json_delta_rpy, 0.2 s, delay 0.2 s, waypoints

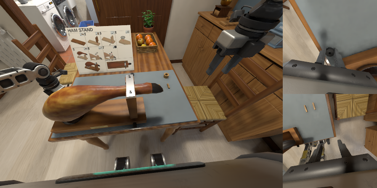R 360 -300 1044, 0 0 -100, 3 -100 0, 50. L 466 394 797, 0 0 -100, -56 -83 0, 25. Base. Head -5 53. Camera 114 -6 1265, 60 -5 -80, -9 -100 0

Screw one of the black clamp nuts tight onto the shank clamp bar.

{"right": {"position": {"x": 0.5, "y": 0.4, "z": 0.4}, "rotation": {"roll": 0.1, "pitch": -0.2, "yaw": 0.0}}, "left": {"position": {"x": 30.1, "y": -36.3, "z": 73.7}, "rotation": {"roll": 0.0, "pitch": 0.2, "yaw": 0.0}, "grip": 0.00}, "base": {"forward": 0.2, "left": 0.1, "turn_left": 0.0}}
